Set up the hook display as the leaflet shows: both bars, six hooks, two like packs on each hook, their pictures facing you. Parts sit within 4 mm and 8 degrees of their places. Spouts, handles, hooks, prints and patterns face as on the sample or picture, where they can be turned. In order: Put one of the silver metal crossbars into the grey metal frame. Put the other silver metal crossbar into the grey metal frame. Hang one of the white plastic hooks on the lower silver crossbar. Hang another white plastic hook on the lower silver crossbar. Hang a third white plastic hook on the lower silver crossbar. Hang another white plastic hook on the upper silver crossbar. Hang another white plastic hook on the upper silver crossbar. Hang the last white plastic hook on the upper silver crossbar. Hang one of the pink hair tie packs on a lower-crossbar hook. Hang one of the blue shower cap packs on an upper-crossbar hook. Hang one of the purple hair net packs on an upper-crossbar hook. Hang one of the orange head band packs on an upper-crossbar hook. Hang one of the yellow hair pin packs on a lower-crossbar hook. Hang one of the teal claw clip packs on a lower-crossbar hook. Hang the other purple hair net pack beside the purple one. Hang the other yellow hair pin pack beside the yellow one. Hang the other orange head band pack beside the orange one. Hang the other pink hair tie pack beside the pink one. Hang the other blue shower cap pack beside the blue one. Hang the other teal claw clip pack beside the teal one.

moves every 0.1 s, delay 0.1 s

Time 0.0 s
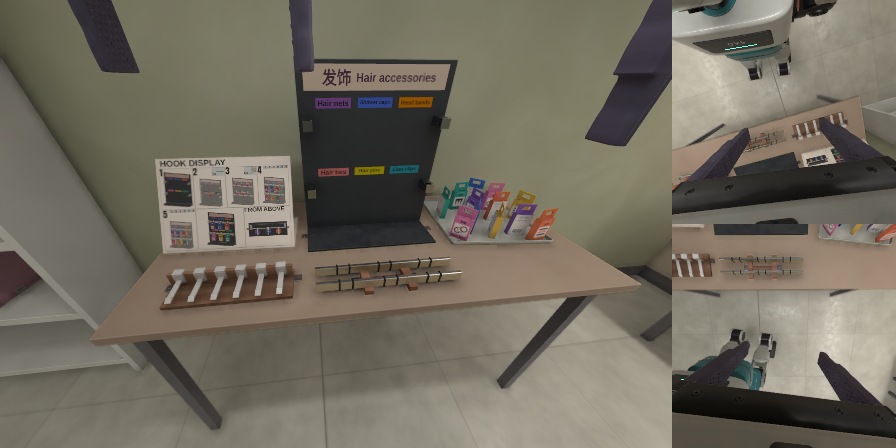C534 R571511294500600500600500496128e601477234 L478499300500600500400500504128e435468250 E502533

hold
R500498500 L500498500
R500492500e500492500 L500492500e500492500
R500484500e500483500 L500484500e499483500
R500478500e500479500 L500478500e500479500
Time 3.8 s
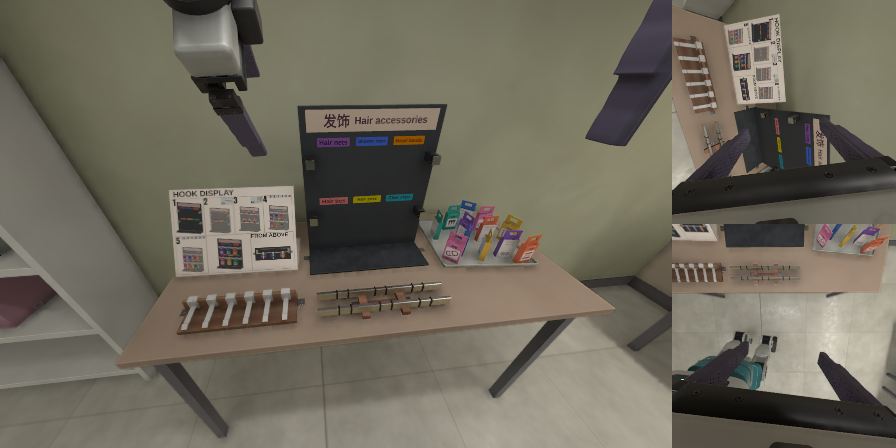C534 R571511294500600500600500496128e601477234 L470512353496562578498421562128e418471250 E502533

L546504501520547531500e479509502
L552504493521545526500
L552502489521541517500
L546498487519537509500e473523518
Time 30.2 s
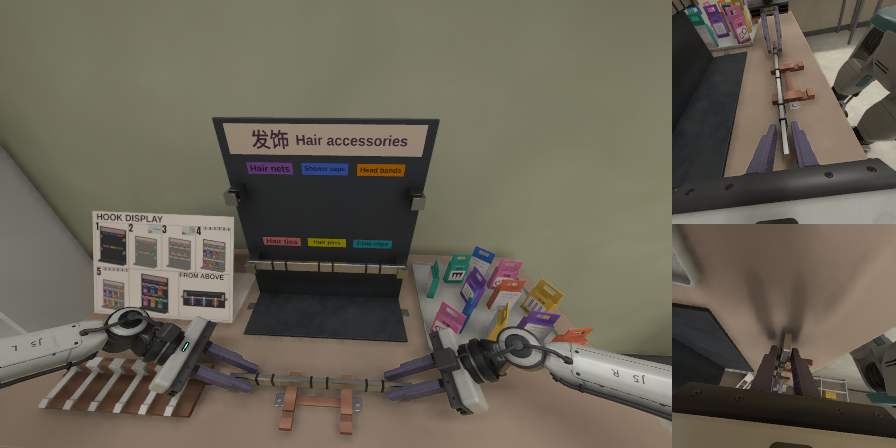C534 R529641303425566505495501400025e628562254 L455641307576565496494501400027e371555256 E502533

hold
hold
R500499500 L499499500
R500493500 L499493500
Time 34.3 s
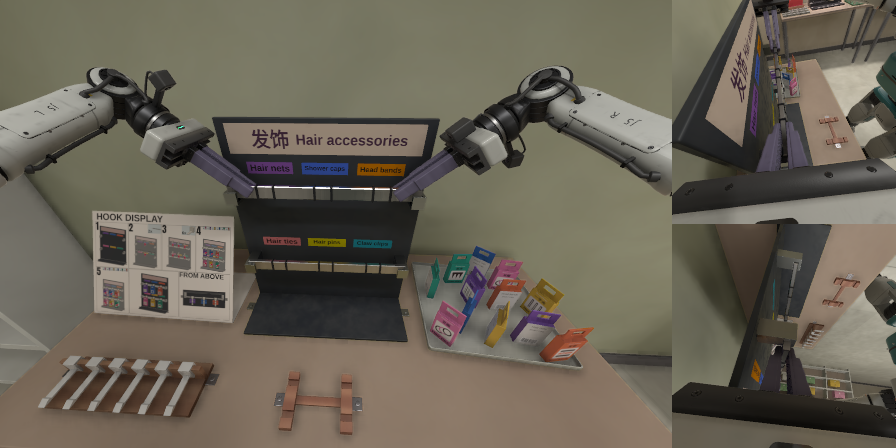C534 R532551354425566504495500400009e604529283 L457551358575566496495500400010e399526288 E502533

L499504500
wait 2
R500501500499500500516 L500501500500500500516
hold
R500501500500500500500
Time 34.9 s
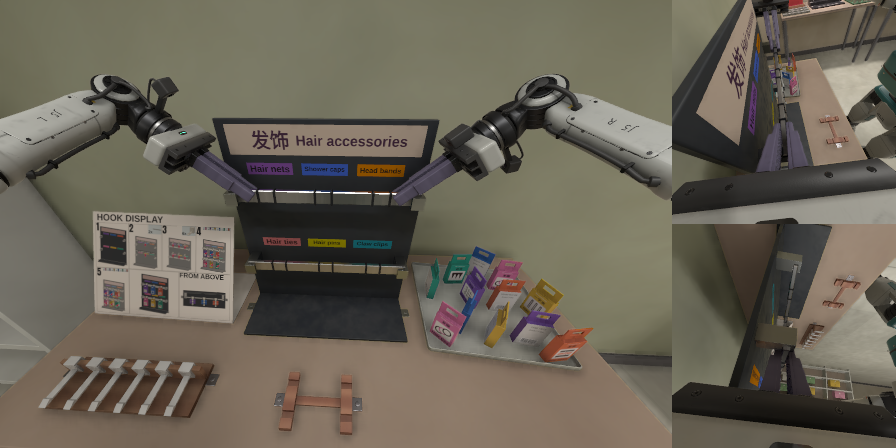C534 R532553354425566504495500400009e605529283 L457552358575566496495500400010e398527288 E502533

hold
L500500500
hold
R501497500 L499497500
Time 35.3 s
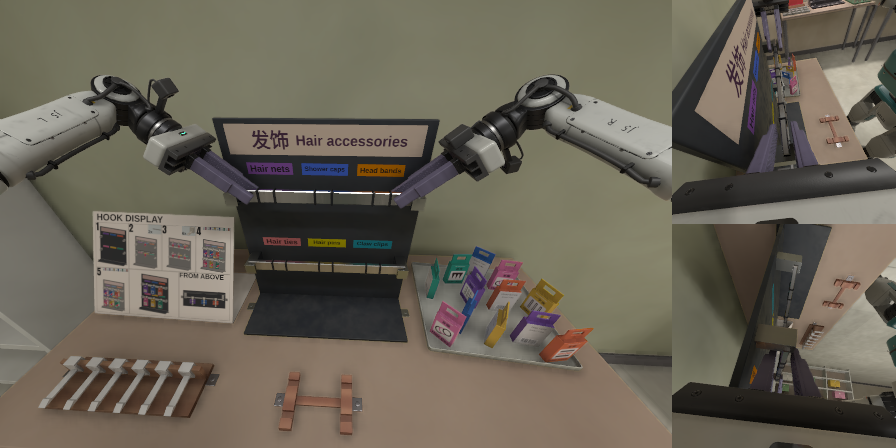C534 R532553354425566504495500400025e605530282 L457553358575566496495500400026e398527288 E502533

R502493500 L498493500
R504486499 L496486500
R506478499 L494478500
R507476498 L493476498
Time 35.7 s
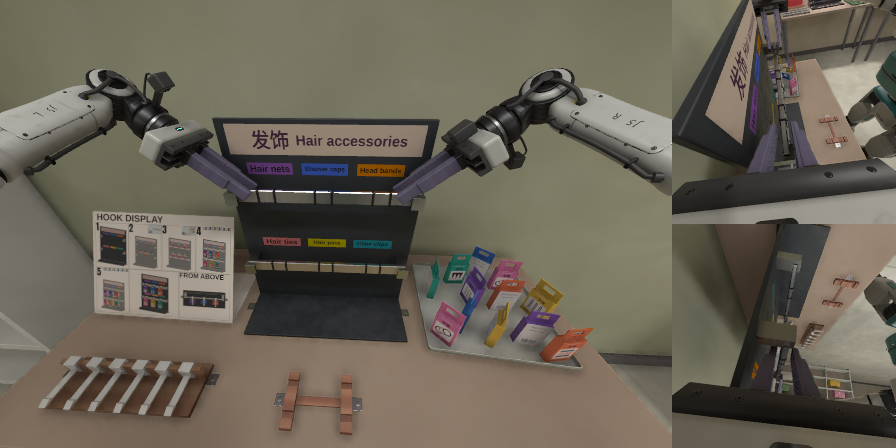C534 R533550354425566504495500400025e605528282 L456550358575566496495500400026e399526288 E502533

R506479494 L494480495
R504487486 L495487487
R501495473 L496494474
R504502467500497497500 L492502468500497501500
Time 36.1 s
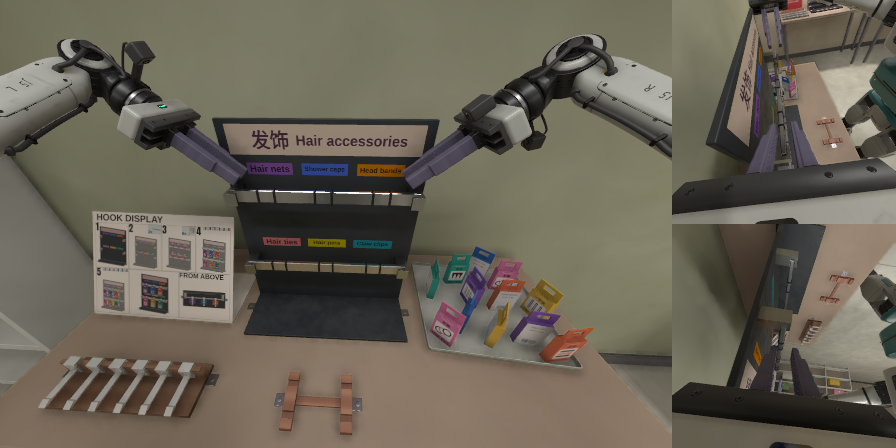C534 R535541350425566504495500400025e606525281 L453541355575566496495500400026e398522287 E502533

R512510468500492493500 L485511471500494501500e460508464
R522519473500486487500 L476522477499489501500
R533529477501480481500 L466532483499484503500
R540534479504475477540e494491503 L458538485499481504503
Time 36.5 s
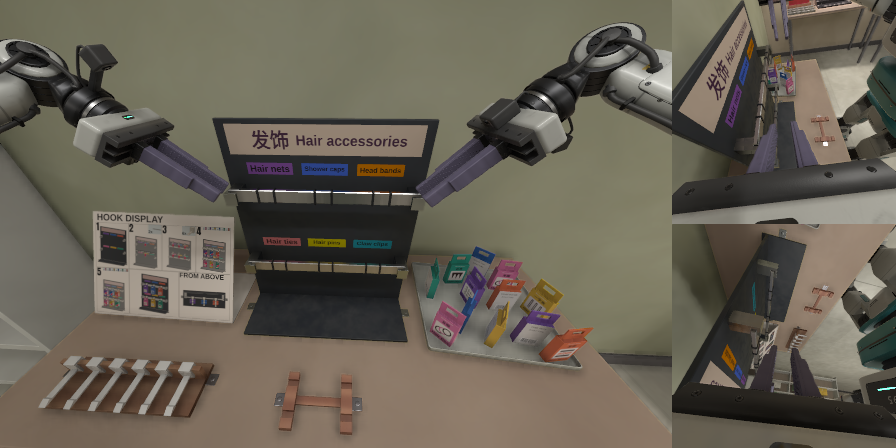C534 R541545337432574496506501400025e612525275 L447546343574567504505500400026e380526271 E502533

R545535479507473475540 L455541484499480504500
R548533480509472475540 L453543483498479504500
R548529482512472476540 L453543483498479504500
R547522483515472477540 L453543483498479504500
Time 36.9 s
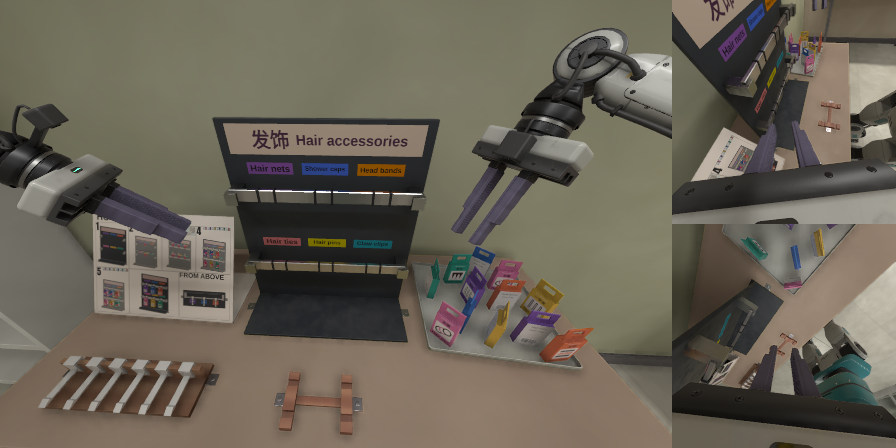C534 R560560328467593485545501411032e613523274 L427564336565571525536500407029e367535248 E502533

R547515484516473479500 L452542483497478504500
R546509486518473481500 L451542483497478503500
R544505488520472484500 L452543482497479503500
R539503488520474487500 L452543481497479504500e503510460
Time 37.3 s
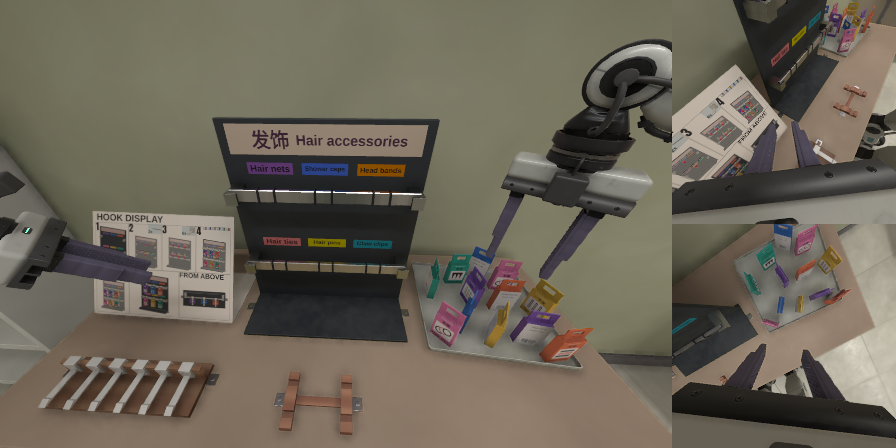C534 R581568320503600504578501438065e624525262 L406583328550576542565500424029e363542226 E502533

R533502490519478490500 L452542481496478504500e504508465
R524501493515483493500 L451541482496478503500e505505470
R515500495509489496500 L451542481496478502500e505501476
R507500498504494498500 L451543481496478502500e505501480
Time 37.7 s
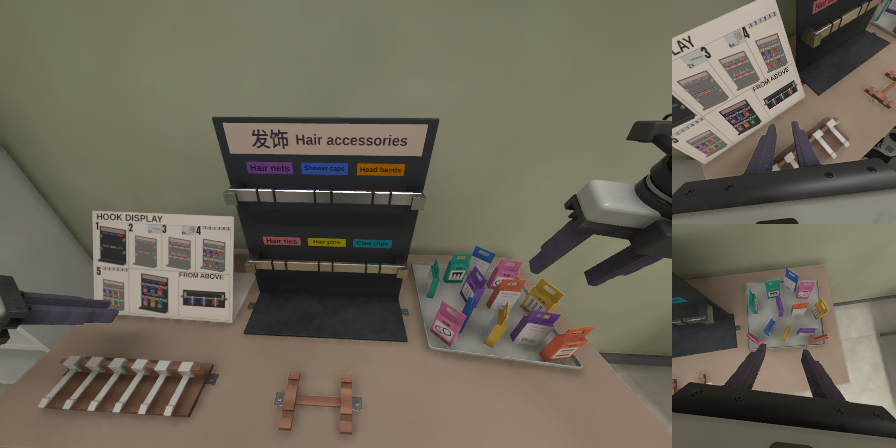C534 R596568316511593535595500468070e635532240 L384601320530580552586500450029e364545210 E502533

L451543480496478502500
R501501500 L455539482496480502500
L461533484496483501500
R500500500 L472524488497487501500
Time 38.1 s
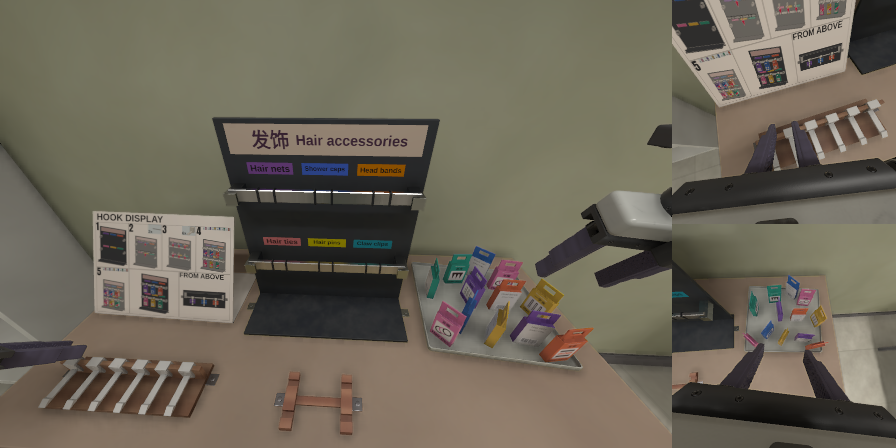C534 R598569316511591539596500474072e636534236 L363620311511584554598500480029e366545203 E502533

L483515492498492501500
L492507496499496500500
L497503498
hold
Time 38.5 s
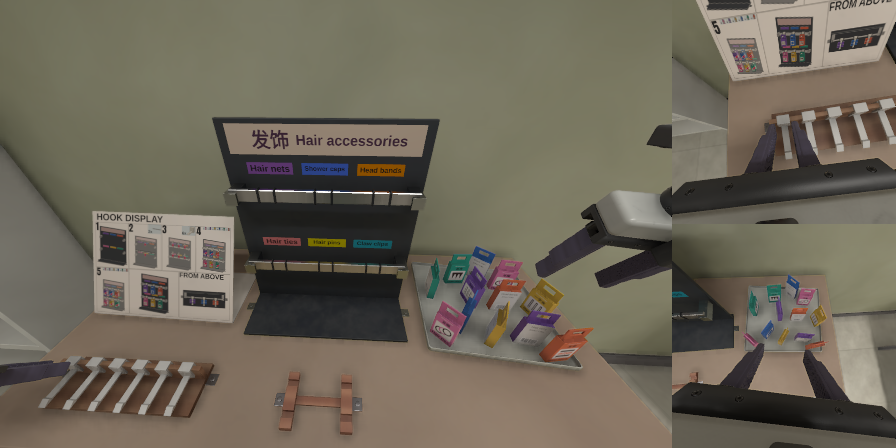C534 R598569316511591539596500473072e636533236 L354628307504585552600499494029e366544203 E502533

hold
hold
hold
L500502501
L500506501
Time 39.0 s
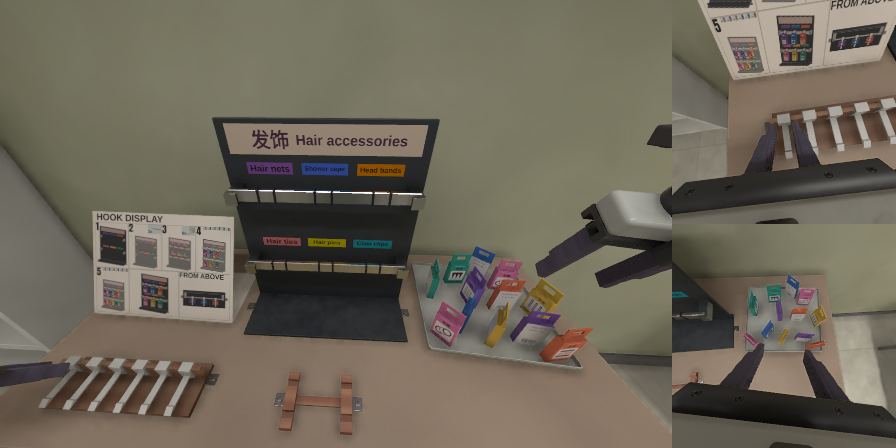C534 R598569316511591539596500473072e636533236 L354628307503585552600500494029e366544203 E502533

L501512500e500503501
L501516500
L500518500
L500518499
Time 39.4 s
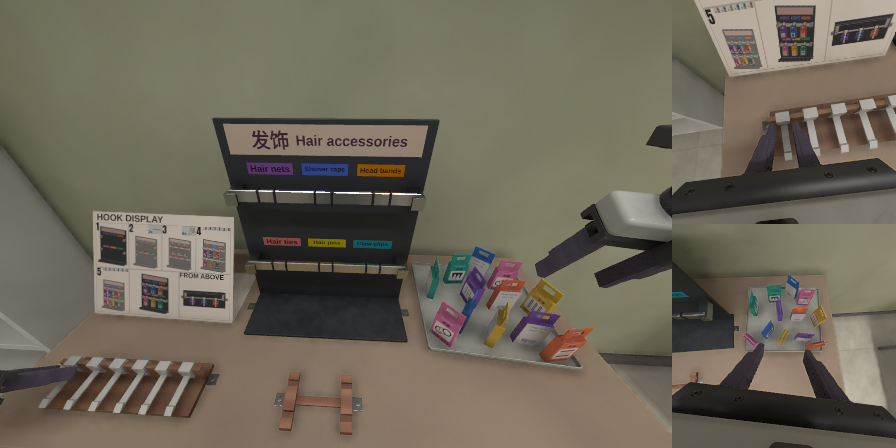C534 R598569316511591539596500473072e636533236 L354634308504585552600499494029e365545205 E502533

L500513500
L500507500500500501478
L501503500
hold
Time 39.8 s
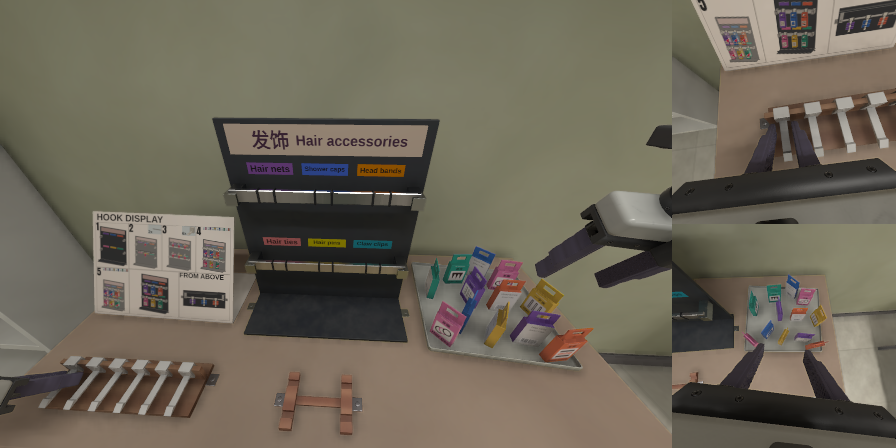C534 R598569316511591539596500473072e636533236 L354639307503585552600500494029e365545208 E502533

hold
hold
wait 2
L500496500
L500490500
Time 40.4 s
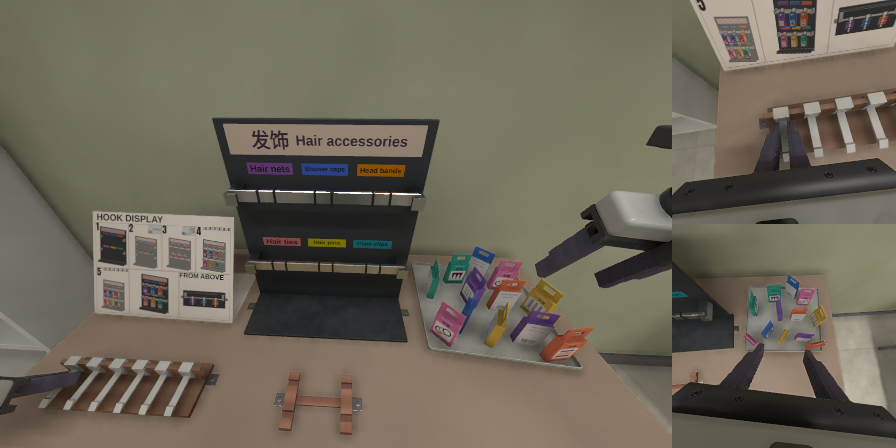C534 R598569316511591539596500473072e636533236 L354639307503585552600500494013e365545208 E502533

L501481500
L503474501
L513472503e503501489
L524474505
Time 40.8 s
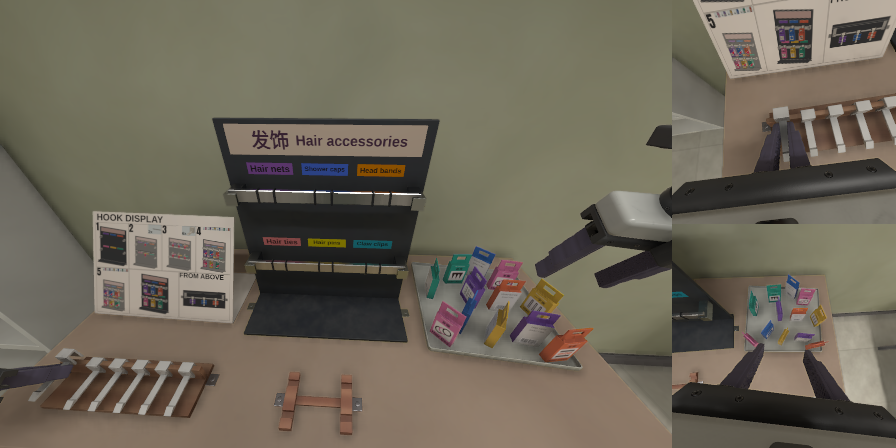C534 R598569316511591539596500473072e636533236 L356630308503585552600500494013e365544204 E502533

L538476509
L549477511
L556476512e498501510
L559476512499500499500e496504518
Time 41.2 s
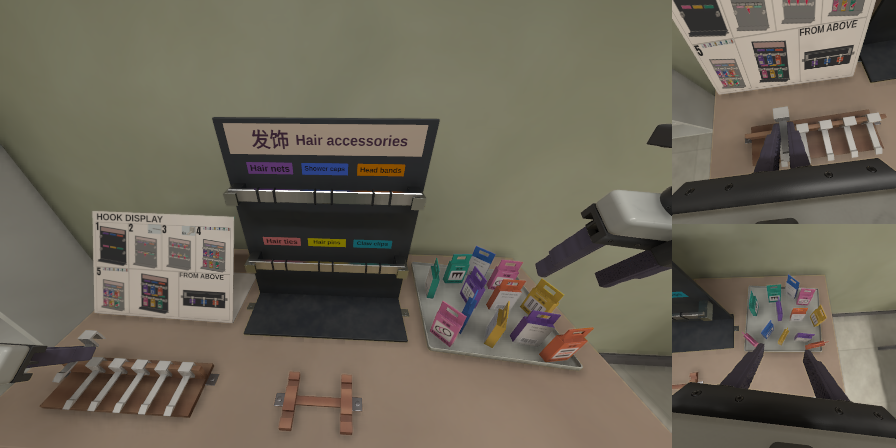C534 R598569316511591539596500473072e636533236 L374618311502586552600501494013e366543203 E502533

L559476513
L559478513
L560481513
L561484513
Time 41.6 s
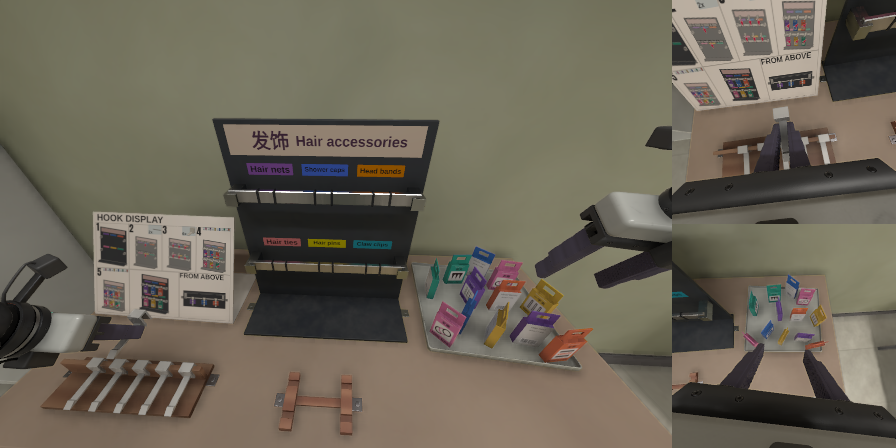C534 R598569316511591539596500473072e636534236 L400609317503586551600501494013e363543214 E502533

L562488513
L562492513
L563494513499500499500
Re500500499 L563494513e526491574
